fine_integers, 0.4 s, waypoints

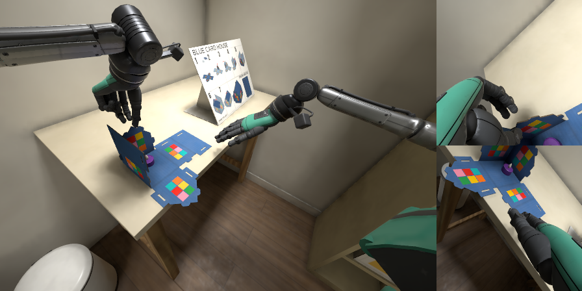R 463 -298 896, -3 -4 -100, 57 82 -5, 30, tips 56 104 75, 27 144 97, 4 153 102, -17 143 99, -40 121 87. L 585 17 984, -5 8 -100, -84 -55 0, 21, tips 15 -29 125, 24 -65 126, 6 -65 125, -10 -40 67, -22 -39 60. Base. Camera 174 -37 1229, 66 -35 -66, -39 -92 8
46290,-29788,89569,-9431,-29800,787,2998,5609,10361,7463,2651,14375,9693,416,15343,10210,-1730,14319,9886,-4015,12147,8655,58474,1678,98437,-27229,14712,1263,2131,1509,-2854,12457,2362,-6507,12559,641,-6465,12535,-981,-4009,6652,-2156,-3910,6009,0,0,0

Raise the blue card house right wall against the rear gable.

46309,-29780,89544,-9432,-29794,795,2966,5513,10358,7442,2659,14368,9701,404,15341,10215,-1720,14377,9811,-3997,12273,8507,58627,2099,95264,-27161,14829,1264,2100,1517,-2870,12455,2356,-6469,12476,639,-6483,12542,-1007,-4013,6692,-2114,-3837,5957,2,-1,1
